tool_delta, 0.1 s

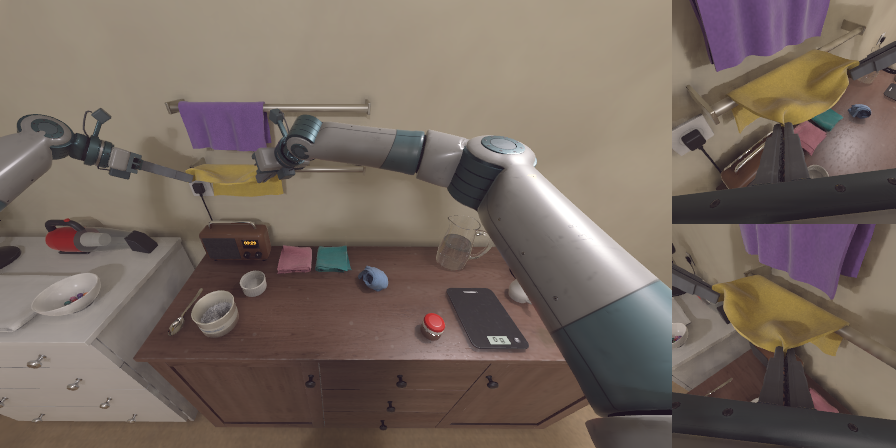R -220 272 622, -61 58 54, 73 16 66, 3. L -442 272 622, 61 58 54, 74 -17 -65, 3. Base. Head 0 35. Camera 801, 0 58 82, 100 0 0

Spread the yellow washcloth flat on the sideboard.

R515485472501496503501 L516517473499497497501 B500500500 E499500
